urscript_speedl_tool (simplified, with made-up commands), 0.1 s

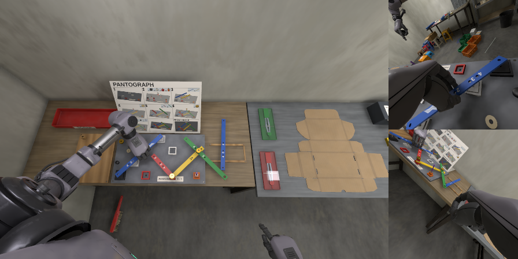R 273 773 -137, 0 100 0, -18 0 98, 0, tips 33 78 95, 26 110 121, 5 40 64, -11 37 59, -27 36 54. L -273 894 228, -6 100 -5, -63 0 78, 16, tips 15 -31 124, 22 -63 126, 5 -62 125, -12 -60 122, -30 -56 109. Base. Head 35 68. Camera 939, 0 93 38, 100 0 0

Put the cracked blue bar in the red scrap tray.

right: speedl(in_tool([0.000, 0.000, 0.000, 0.00, 0.00, 0.00]), a=5)
right: rq_move(255)
right: set_thumb([0.000, 0.000, 0.000])
right: set_index([0.000, 0.000, 0.000])
right: set_middle([0.000, 0.000, 0.000])
right: set_ring([0.000, 0.000, 0.000])
right: set_little([0.000, 0.000, 0.000])
left: speedl(in_tool([0.008, 0.002, -0.095, 0.00, 0.00, 0.00]), a=5)
left: rq_move(254)
left: set_thumb([0.000, 0.000, 0.000])
left: set_index([0.000, 0.000, 0.000])
left: set_middle([0.000, 0.000, 0.000])
left: set_ring([0.000, 0.000, 0.000])
left: set_little([0.000, 0.000, 0.000])
set_base([0.000, 0.000, 0.00])
set_head([0.00, 0.00])
